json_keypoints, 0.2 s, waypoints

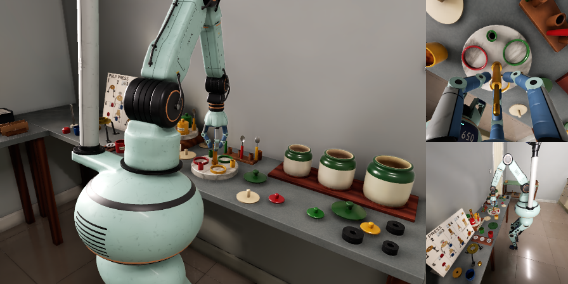R 377 80 867, 0 0 -100, 18 -98 0, 26, tips 0 -21 147, 18 10 146, -18 11 146. Base. Camera -565 -564 1322, 77 53 -36, 58 -82 2
{"arm": {"points": [377.2, 80.6, 987.2, 372.6, 102.6, 867.1, 380.8, 57.6, 867.3], "thumb": [0.0, -21.0, 146.7], "index": [17.6, 10.2, 146.4], "middle": [-18.1, 10.9, 146.4]}, "base": [0.0, 0.0, 0.000]}

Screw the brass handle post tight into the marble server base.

{"arm": {"points": [377.4, 81.3, 986.9, 361.6, 98.0, 867.0, 390.8, 63.0, 866.9], "thumb": [0.0, -21.2, 146.7], "index": [17.6, 10.4, 146.5], "middle": [-18.5, 11.4, 146.5]}, "base": [0.2, -0.4, 0.000]}
